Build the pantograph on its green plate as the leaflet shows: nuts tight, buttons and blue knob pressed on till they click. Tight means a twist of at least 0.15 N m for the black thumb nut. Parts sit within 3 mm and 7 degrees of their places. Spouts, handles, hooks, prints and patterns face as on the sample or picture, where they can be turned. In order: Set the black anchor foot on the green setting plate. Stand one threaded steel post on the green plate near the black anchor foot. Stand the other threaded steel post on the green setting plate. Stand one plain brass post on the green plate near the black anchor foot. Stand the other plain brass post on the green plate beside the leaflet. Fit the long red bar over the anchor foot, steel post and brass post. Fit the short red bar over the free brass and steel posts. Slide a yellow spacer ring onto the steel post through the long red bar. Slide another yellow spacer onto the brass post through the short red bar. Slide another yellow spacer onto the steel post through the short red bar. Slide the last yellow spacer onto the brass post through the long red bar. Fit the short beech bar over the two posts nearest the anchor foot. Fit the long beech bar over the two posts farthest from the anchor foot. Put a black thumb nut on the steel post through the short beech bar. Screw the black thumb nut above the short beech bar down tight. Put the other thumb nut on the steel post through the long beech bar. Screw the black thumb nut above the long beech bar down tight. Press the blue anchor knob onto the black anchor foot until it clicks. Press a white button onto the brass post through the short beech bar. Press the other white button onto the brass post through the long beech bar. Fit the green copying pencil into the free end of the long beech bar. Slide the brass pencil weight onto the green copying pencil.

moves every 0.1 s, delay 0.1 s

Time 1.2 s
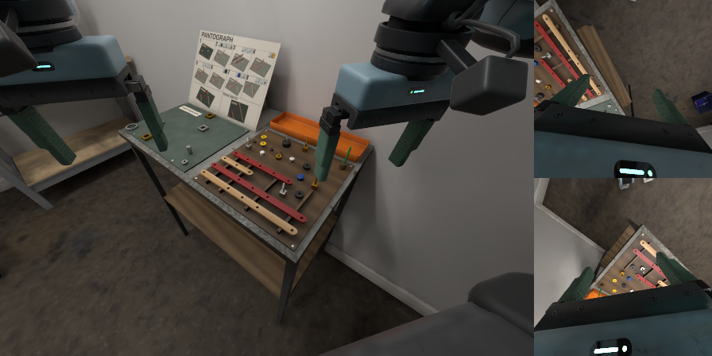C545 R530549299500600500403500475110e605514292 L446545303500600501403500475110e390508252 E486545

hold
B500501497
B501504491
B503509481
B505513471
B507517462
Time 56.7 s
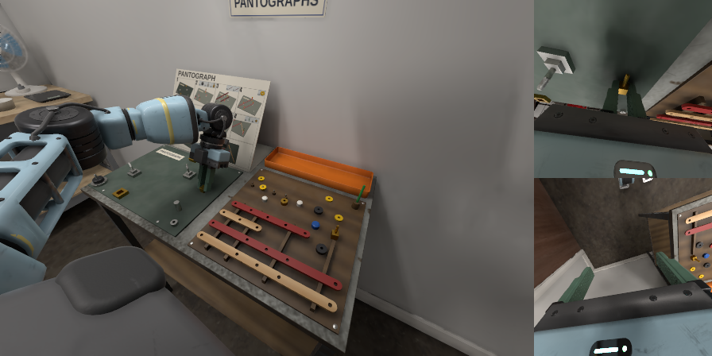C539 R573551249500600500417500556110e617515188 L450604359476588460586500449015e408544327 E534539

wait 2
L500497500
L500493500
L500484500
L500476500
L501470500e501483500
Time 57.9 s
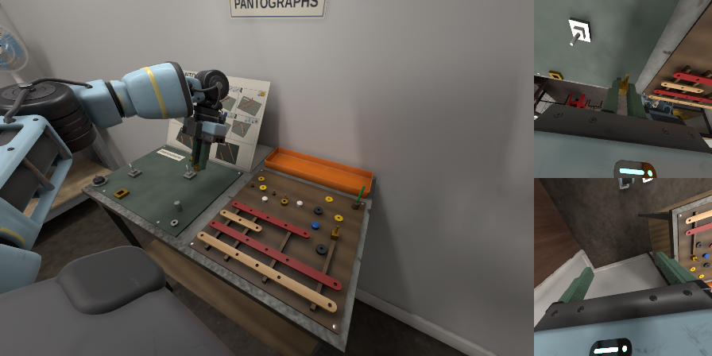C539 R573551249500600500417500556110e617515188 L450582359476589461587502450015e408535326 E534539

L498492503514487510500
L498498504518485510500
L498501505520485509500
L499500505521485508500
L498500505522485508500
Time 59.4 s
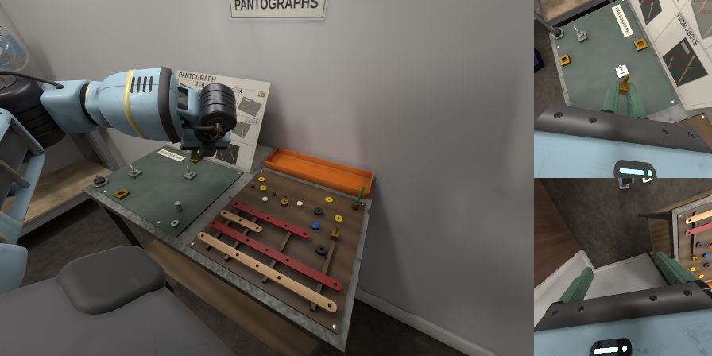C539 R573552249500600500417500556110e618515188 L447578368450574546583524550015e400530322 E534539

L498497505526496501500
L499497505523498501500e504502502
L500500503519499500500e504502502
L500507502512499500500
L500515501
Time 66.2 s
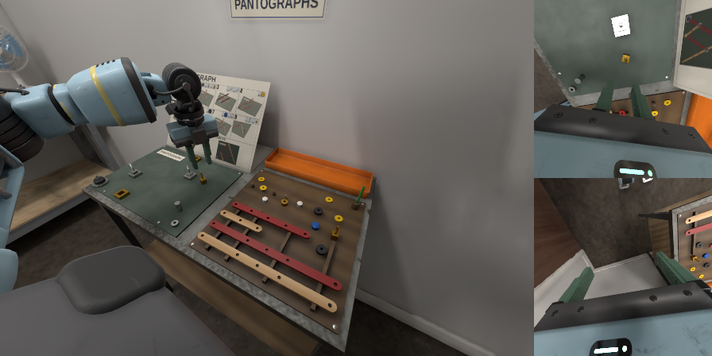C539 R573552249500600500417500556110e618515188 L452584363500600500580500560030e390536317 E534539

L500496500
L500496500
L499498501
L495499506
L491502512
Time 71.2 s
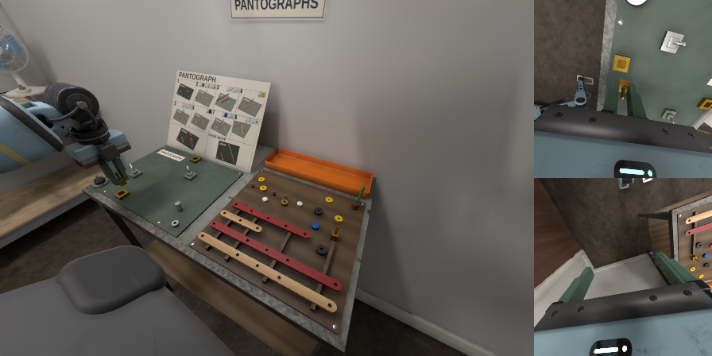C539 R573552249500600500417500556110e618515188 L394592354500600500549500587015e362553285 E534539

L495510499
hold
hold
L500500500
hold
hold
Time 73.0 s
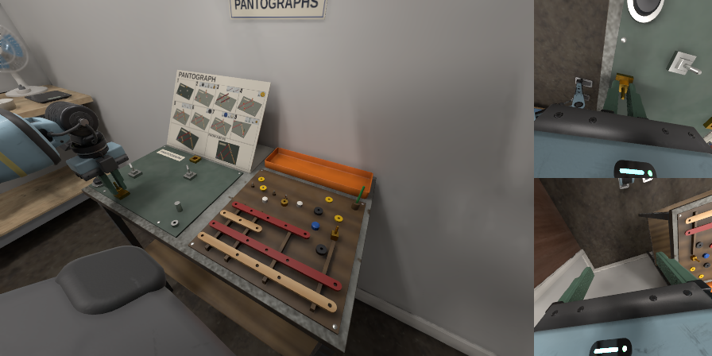C539 R573552249500600500417500556110e618515188 L388601355500600500548500588015e361553283 E534539

L500505500
hold
hold
L500500500500500500511
hold
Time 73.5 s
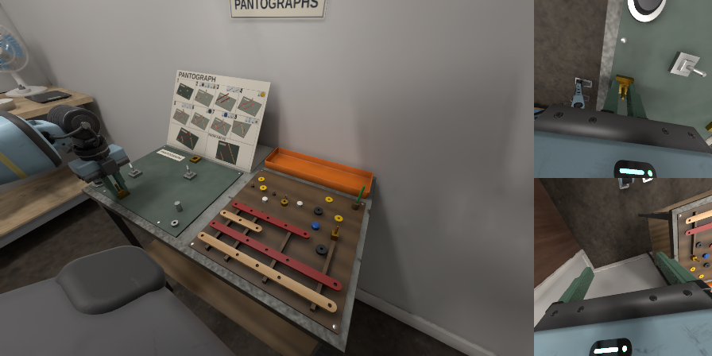C539 R573552249500600500417500556110e617515188 L388603355500600500548500588017e361553283 E534539

hold
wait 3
L500496500
L501491500
L505481499500503500500
L511474497500505500500
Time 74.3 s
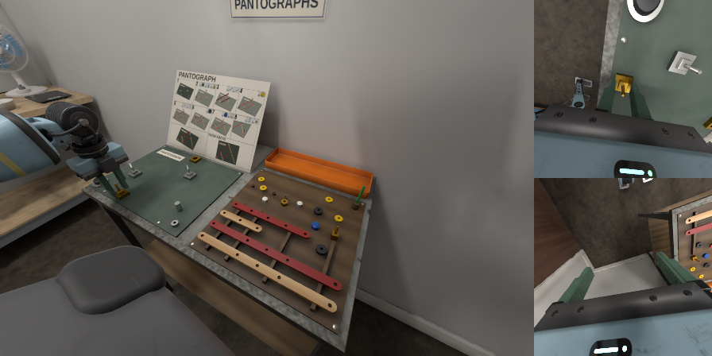C539 R573552249500600500417500556110e618515188 L389600355500600500548500588026e361553283 E534539

L523477494500508500500e503500506
L536484491500512500500e505500510
L546492489500514500500e506497513
L551498488500514500500e508494516
L552500487499513500500e510493519
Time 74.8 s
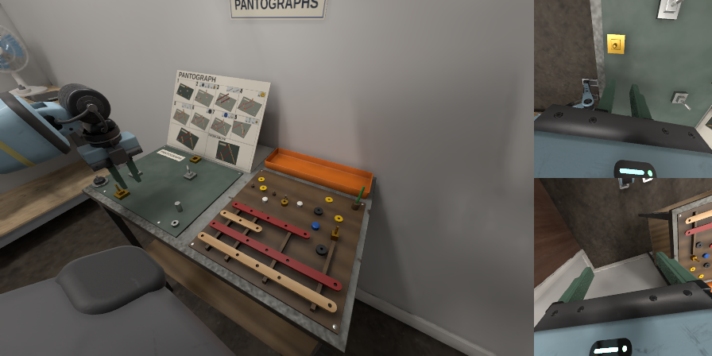C539 R573552249500600500417500556110e618515188 L406591351500600500564500576026e363552287 E534539

L553500486499514500504e513492522
L553500487500514500500
L553500487500513499500
L553500487500513499500
L552500487500514500500
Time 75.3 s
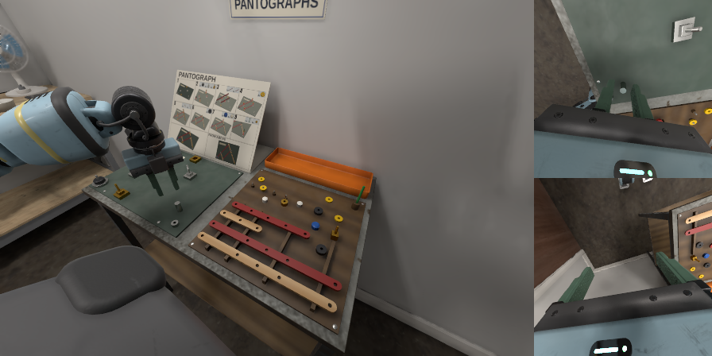C539 R573552249500600500417500556110e617515188 L435591343500600500582500558030e370547299 E534539

L552500487500514500500
Re500500500 L552500487500513499500e532487530
L552500487499513499500e537485529
L552500488500514500500
L552500488500514500500
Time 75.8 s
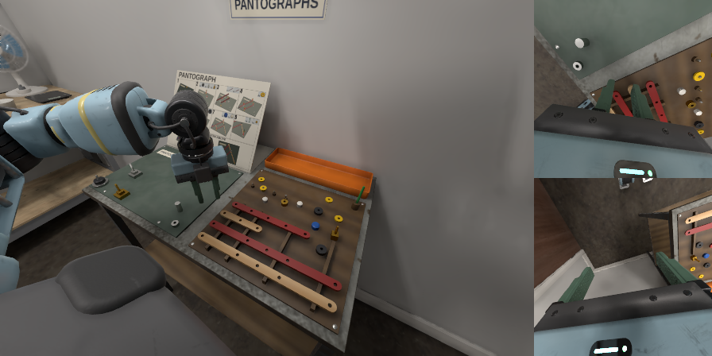C539 R573552249500600500417500556110e618516188 L464591336500600500594500535030e387541316 E534539

L552500487500513499500
L552500487500513499500e549489520
L553500487500514500500
L552499488500514500500
L553500487500513499500
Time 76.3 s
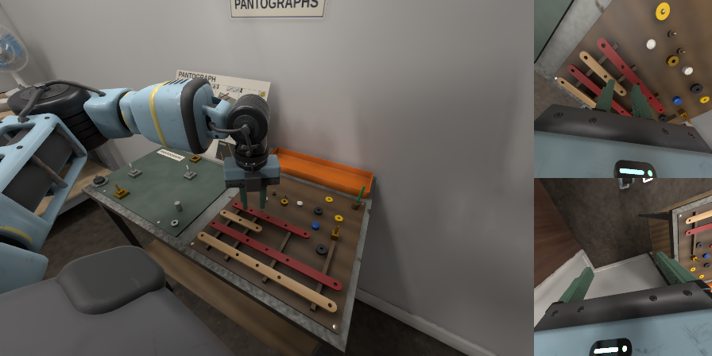C539 R573552249500600500417500556110e617515188 L493591329499600500600501509030e413535328 E534539

L552500488500513499500
L552500488500514500500
L553500487500514500500e555495499
L552500487500513499500
L548501489500513499500
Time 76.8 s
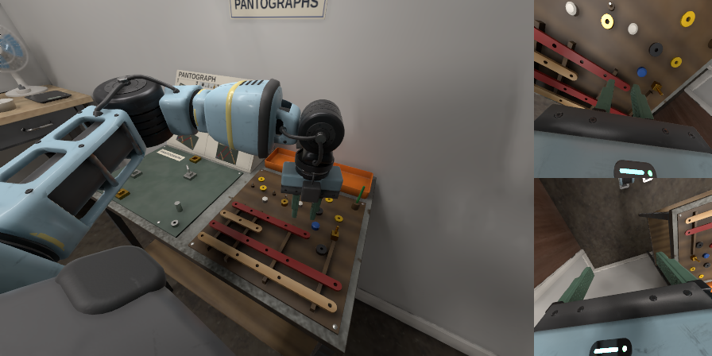C539 R573552249500600500417500556110e617515188 L522591322499600500599501483030e443534331 E534539

L543503490500513499500
L530503493500510499500
L516502496501507499500
L507501498
L502501500500501500500
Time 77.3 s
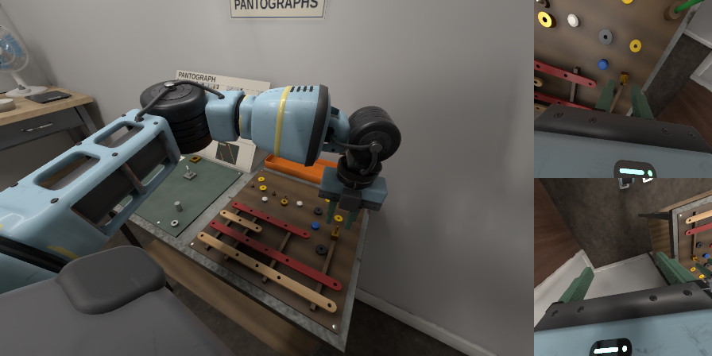C539 R573552249500600500417500556110e617515188 L539592318500600500594500465030e462535328 E534539

hold
hold
hold
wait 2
L500502500500498500500
L500505499500497500500
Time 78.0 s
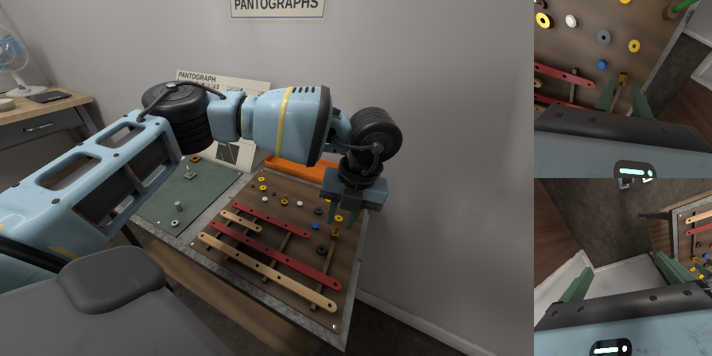C539 R573552249500600500417500556110e618515188 L539593318500600500594500465030e462535328 E534539

L500511499500497500500
L500516500500497500500
L500519500
L500518500
L500513500
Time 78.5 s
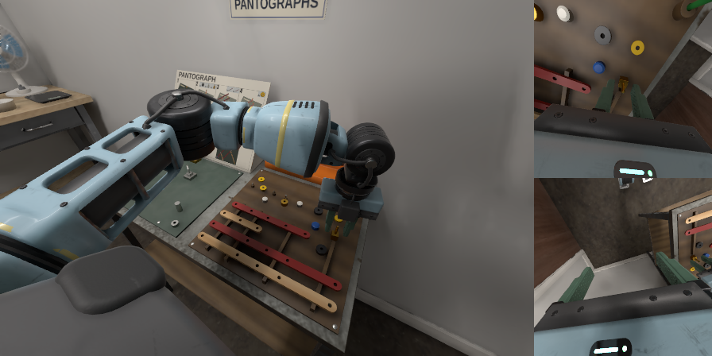C539 R573552249500600500417500556110e618515188 L539600318500600500595500470030e463538328 E534539

L500507501
hold
hold
L500500500500500500470
hold
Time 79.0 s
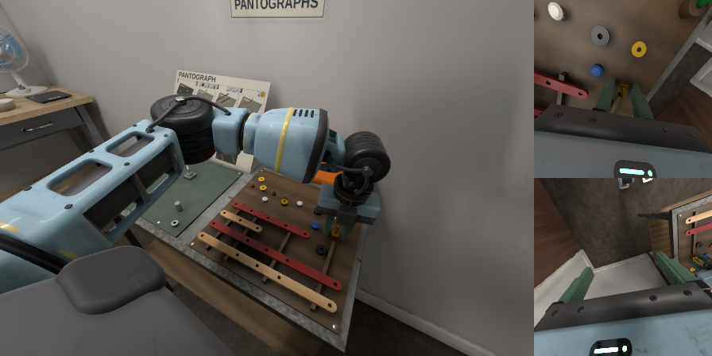C539 R573552249500600500417500556110e618515188 L539603318500600500595500470029e463540328 E534539

hold
hold
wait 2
L500496499
L500490500
L497479503500498500500
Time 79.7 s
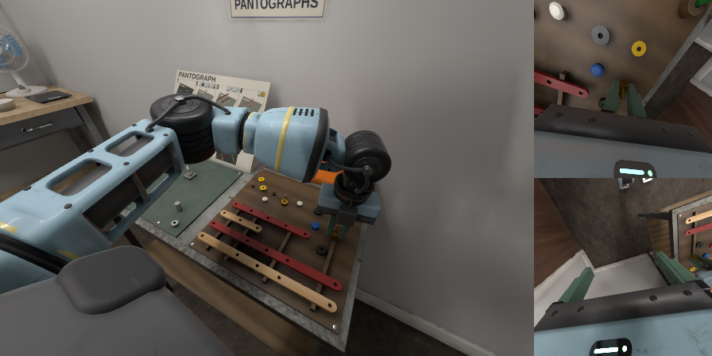C539 R573552249500600500417500556110e618515188 L539602318500600500595500470015e463540328 E534539

L492471507500495500500
L481472515500490500500
Re500500500 L470478523500486500500e469486506
L463487529500485500500
L459495532500485500500
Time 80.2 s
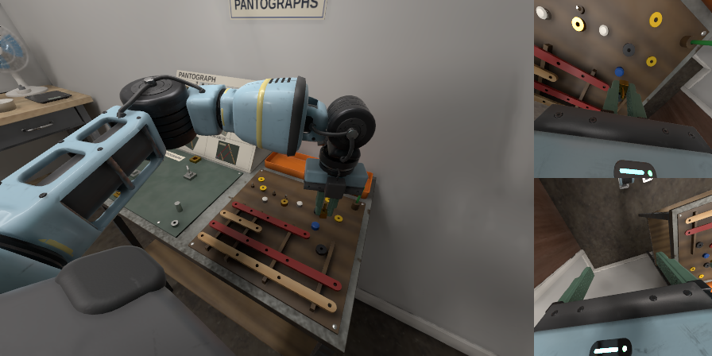C539 R573552249500600500417500556110e618516188 L529589326500600500599500486015e454533330 E534539

L457500533500485501500
L457500534500485501500
L458500533500485500500
L457500533500484500500
L457500533500484500500e466500496
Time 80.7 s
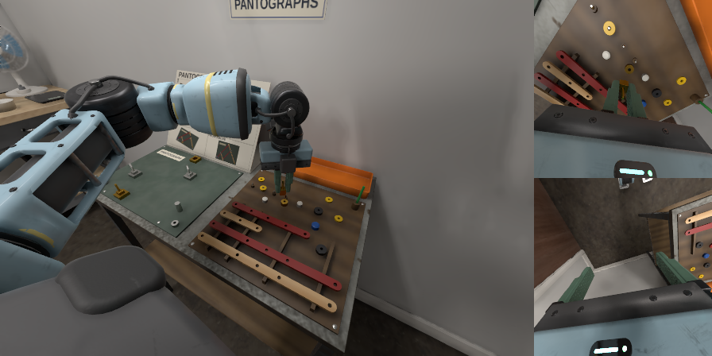C539 R573552249500600500417500556110e618516188 L506589344500600500599500515015e432534331 E534539

L457500534500485500500
L458500533500485500500
L458501533500485501500
L458500534500485501500
L458500534500485500500
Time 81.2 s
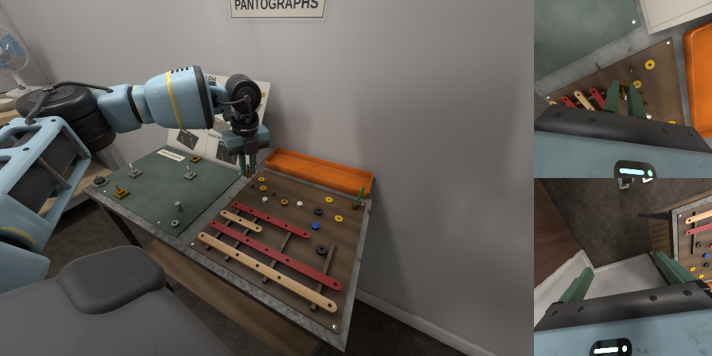C539 R573552249500600500417500556110e618516188 L483589362500600500590500543015e414536329 E534539

L457500533501484500500
L458500533501485500500e485500494
L458499534500485500500e490499496
L458499534500485501500e494499497
L458500534500485501500
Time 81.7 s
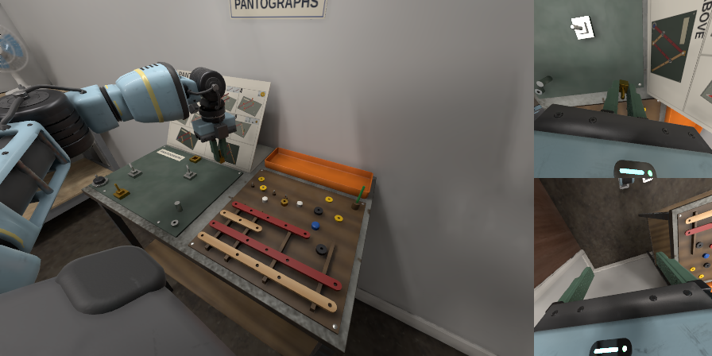C539 R573552249500600500417500556110e618516188 L459589381500600499574500567015e405538326 E534539

L459500533501485500500
L460501531501484500500
L465502527501485500500
L475509521500489501500
L484516514500493501500
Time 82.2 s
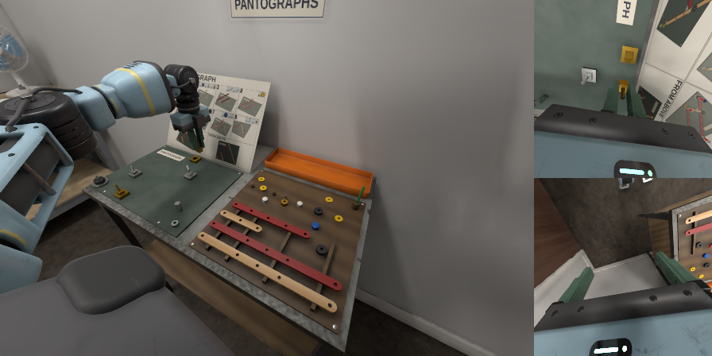C539 R573552249500600500417500556110e618516188 L438590397501600500552500585015e406539326 E534539

L491518508501496501500
L494515505
L497509503
L499503501
hold
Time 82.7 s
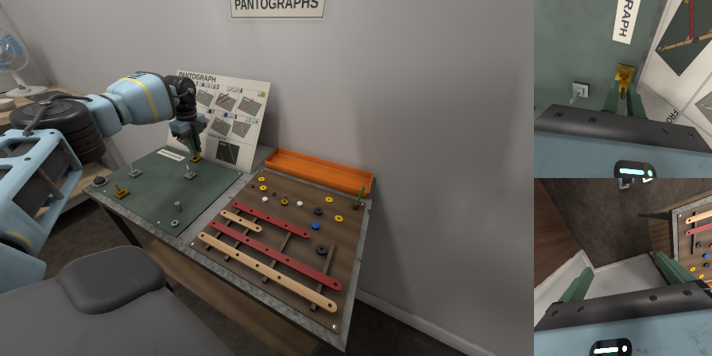C539 R573552249500600500417500556110e618515188 L434597400499600500548500588015e408542327 E534539

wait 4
L498501501
L496503502
L494505504
L493507504
L495507503
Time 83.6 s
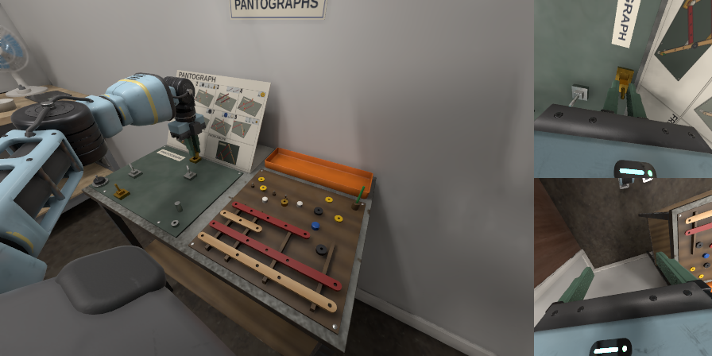C539 R573552249500600500417500556110e618515188 L432598401500600500548500588015e409542328 E534539

L498505501
L500503500
L500504500
L499505500
L500507500
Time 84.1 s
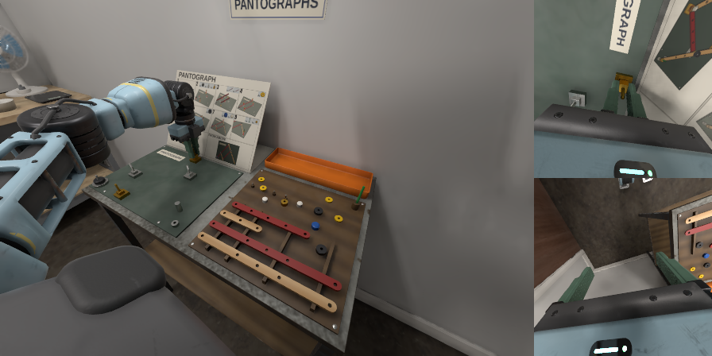C539 R573552249500600500417500556110e618516188 L431601402499600500548500588015e409544328 E534539

L500507500
hold
L500501500
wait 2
L500501500500500500511
hold
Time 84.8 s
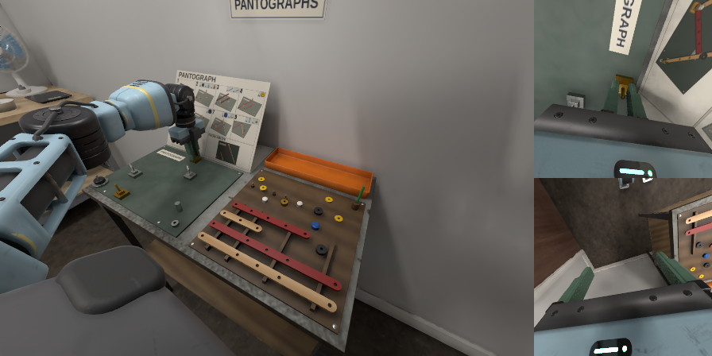C539 R573552249500600500417500556110e618516188 L431603402499600500548500588015e409544328 E534539

hold
hold
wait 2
L500496500
L501490500500501500500
L503480497500506500500
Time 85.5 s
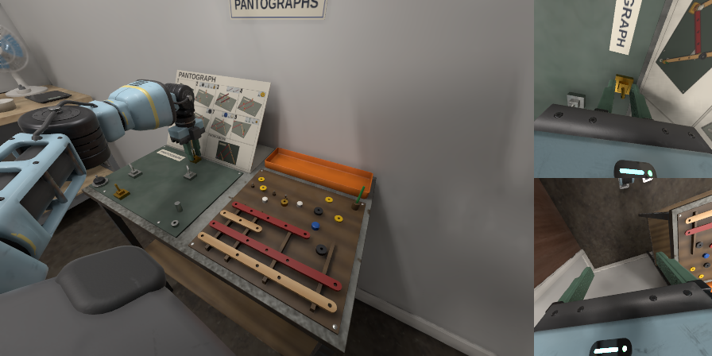C539 R573552249500600500417500556110e618515188 L431602402499600500548500588026e409544328 E534539

L507474491500514500500
L514477479500525500500
L521485469500534500500
L527492461500538500500e477496488
L531497457499539500503e480498489
